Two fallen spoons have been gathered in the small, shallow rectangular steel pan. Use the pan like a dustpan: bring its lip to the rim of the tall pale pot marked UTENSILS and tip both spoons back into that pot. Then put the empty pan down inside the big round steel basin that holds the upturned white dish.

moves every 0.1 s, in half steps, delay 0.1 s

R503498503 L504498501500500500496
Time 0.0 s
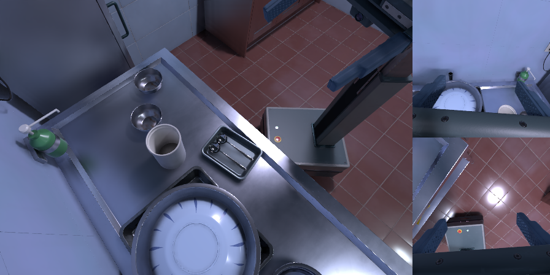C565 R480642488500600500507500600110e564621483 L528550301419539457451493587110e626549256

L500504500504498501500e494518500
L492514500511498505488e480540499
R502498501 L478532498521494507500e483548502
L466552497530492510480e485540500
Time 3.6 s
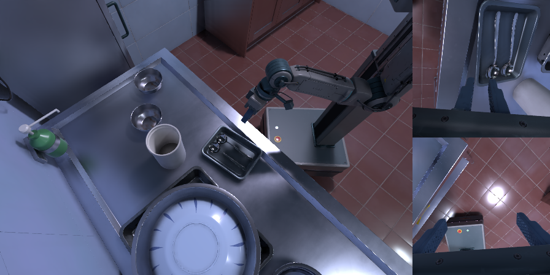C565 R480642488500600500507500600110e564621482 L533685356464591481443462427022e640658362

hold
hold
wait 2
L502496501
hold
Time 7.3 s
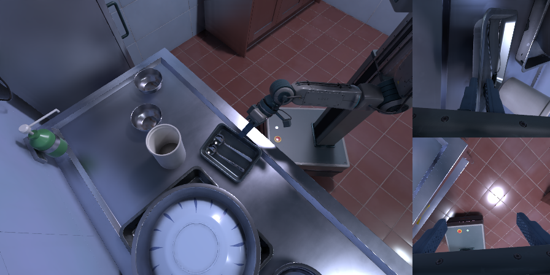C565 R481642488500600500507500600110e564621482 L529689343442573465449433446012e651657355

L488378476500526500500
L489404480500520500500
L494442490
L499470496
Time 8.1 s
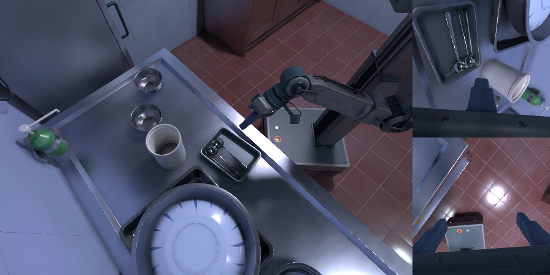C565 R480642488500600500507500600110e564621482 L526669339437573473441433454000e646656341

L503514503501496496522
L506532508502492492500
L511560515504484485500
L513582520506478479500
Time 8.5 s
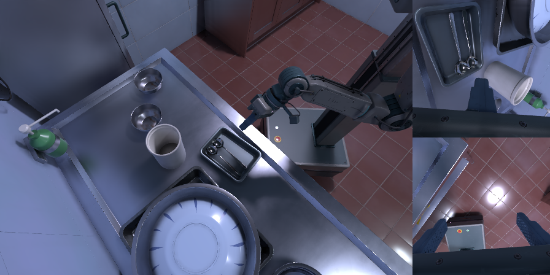C565 R480642488500600500507500600110e564621482 L527673339441576472441436451008e646657345

L516600525507474475500
L518610527507472473500
L518616525508470471500
L517616523507470473500
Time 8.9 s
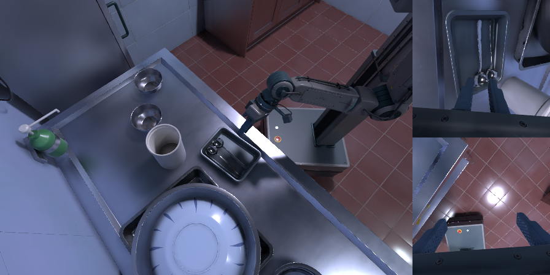C565 R480642488500600500507500600110e564621482 L529691343458584467441447440022e642658355

L508608510506478479500
L497596497504486486500
L491576487502492492500
L489554485501496496478
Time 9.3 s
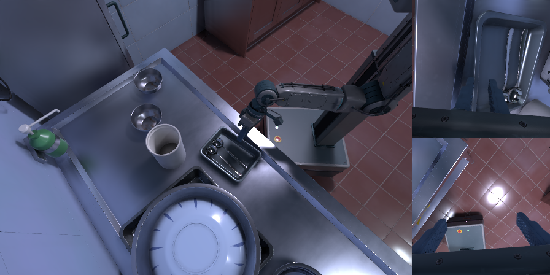C565 R480642488500600500507500600110e564621482 L529707344470589465442454433022e636658357

L494536490
L499518498
L502506501
hold
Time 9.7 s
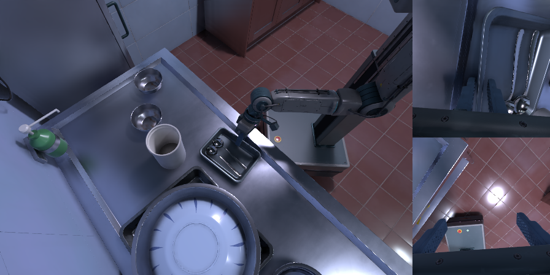C565 R481642488500600500507500600110e564621482 L528712343471589465443454432010e635658356

hold
hold
hold
hold
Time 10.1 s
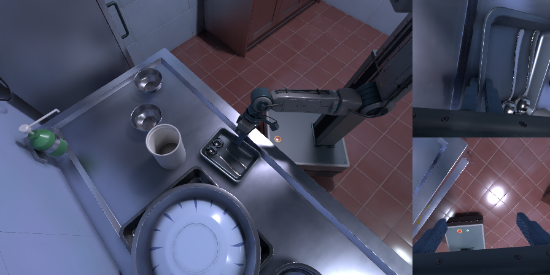C565 R480642488500600500507500600110e564621482 L528712343471589465443454432010e635658356

L502500501497500505500
L502496501492500508500
L501486498484502514500
L501470496479504517500
L502442494481508518500
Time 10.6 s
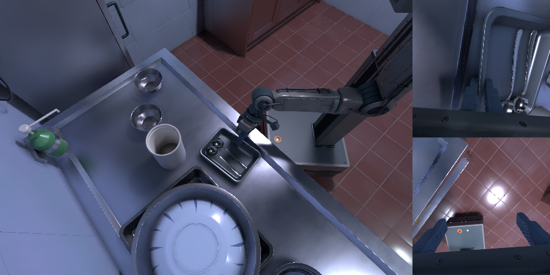C565 R480642488500600500507500600110e564621482 L528711343466585460445448435010e638658359

L504416493486512513500
L503400490492514508500
L503394490495516505500
L501392488497518503500
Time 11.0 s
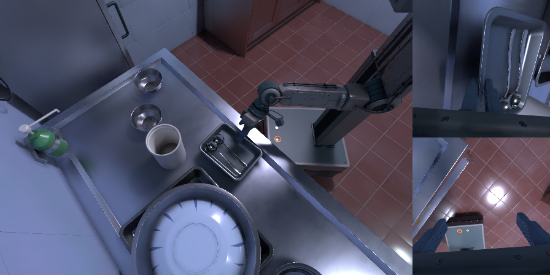C565 R480642488500600500507500600110e564621482 L528699341458580457444440442010e642658359

L500392485499518502500
L500394485499520502500
L498396485499520502500
L497404487498518501500
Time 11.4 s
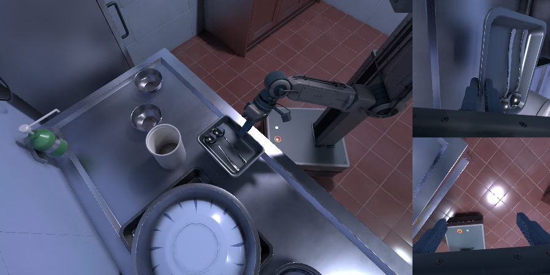C565 R480642488500600500507500600110e564621482 L528682339454580462439440449010e642658353

L499418489498516501500
L500444494
L501468498499506502500
hold
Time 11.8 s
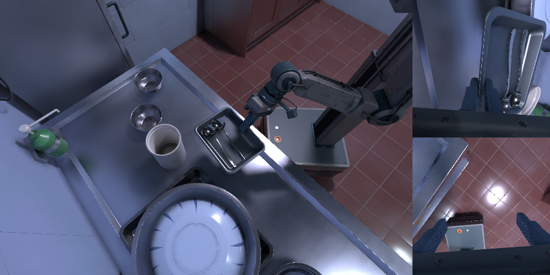C565 R480642488500600500507500600110e564621482 L527670338451580465435440454010e639658348

hold
hold
hold
L490490491492500498500
L476482481485500494500
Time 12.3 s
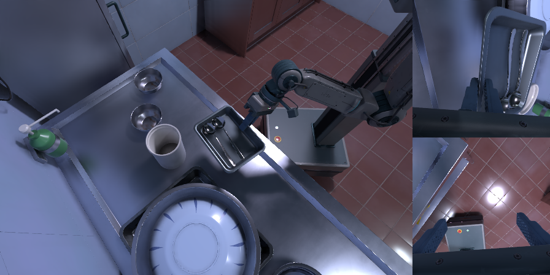C565 R480642488500600500507500600110e564621482 L527670338450580466434440455010e639658347

L452470469476500488500
L434462460467500483500
L422456457462500478500
L418452456459500475500
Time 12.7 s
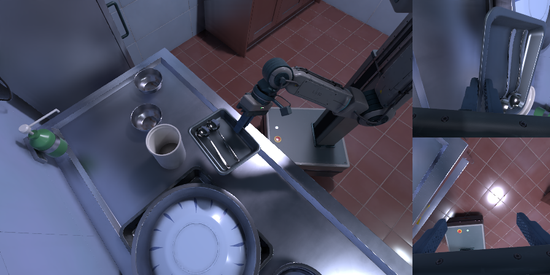C565 R480642488500600500507500600110e564621482 L519666332457578455430439463010e624657350

L419454460457500474500
L422456465457500474500
L427462471458500472500
L428464475458500472500
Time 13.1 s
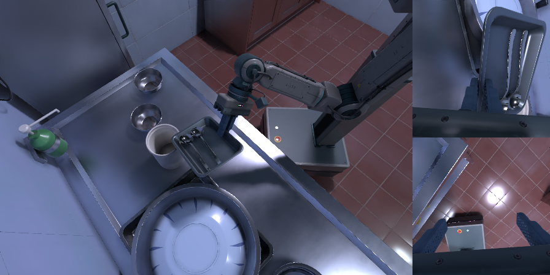C565 R480642488500600500507500600110e564621482 L506659326468571437421444476010e605654355

L429468479458500472500
L430470484458502472500
L436472492458502472500
L444472500458502472500
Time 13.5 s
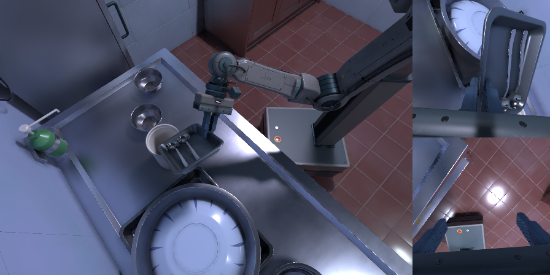C565 R480642488500600500507500600110e564621482 L494655322479559422412454488010e591648361

L457474514458500472500
L467474522458500472500
L475476531458500472500
L479476534460502473500
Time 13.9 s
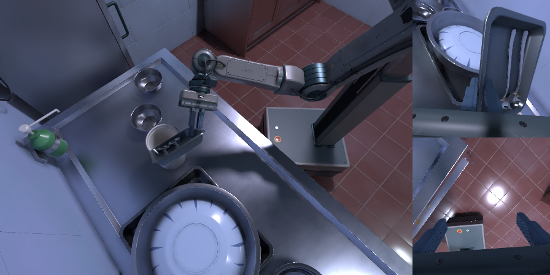C565 R480642488500600500507500600110e565621482 L486652324488541410406467498010e582643367

L479478534460502473500
L479478532461502473500
L482482530465500476500
L485484527467500477500
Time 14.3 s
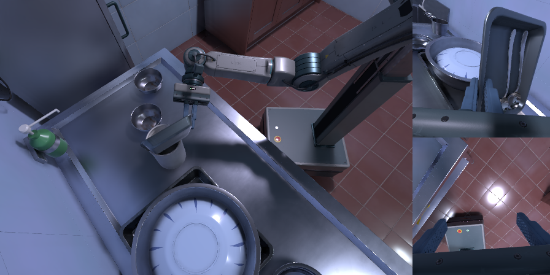C565 R480642488500600500507500600110e565621482 L483649329492522403402482504010e577638373

L485486525468500479500
L486488523470502480500
L488488522473500483500
L489490520475500485500
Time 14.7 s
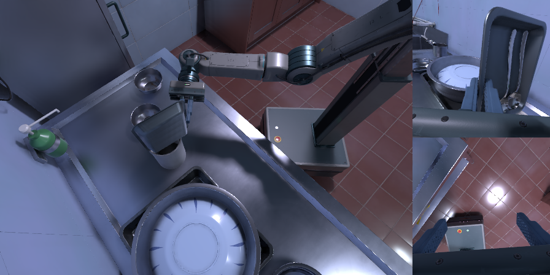C565 R480642488500600500507500600110e565621482 L480647334494505400400495506010e573635375

L491492518479500486500
L492494514482500489500
L496494509487500493500
hold
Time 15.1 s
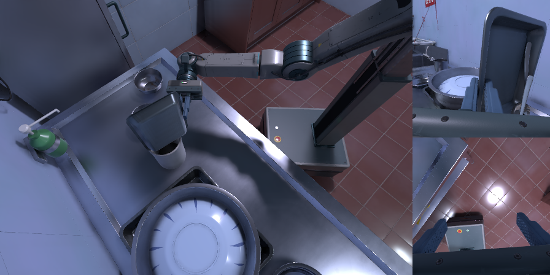C565 R480642488500600500507500600110e565621482 L478647337494494400400504506010e569631376

hold
hold
hold
hold
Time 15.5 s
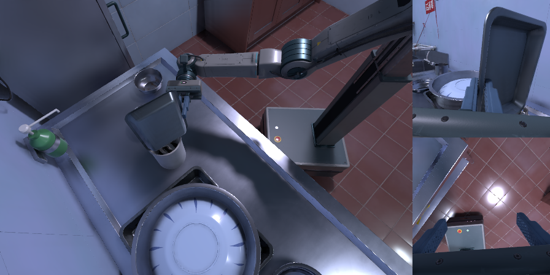C565 R480642488500600500507500600110e565621482 L477647337494492400400505506010e569631376

hold
L508484492505500503500
L515472481512500509500
L526456465521500516500
L533448453530500520500
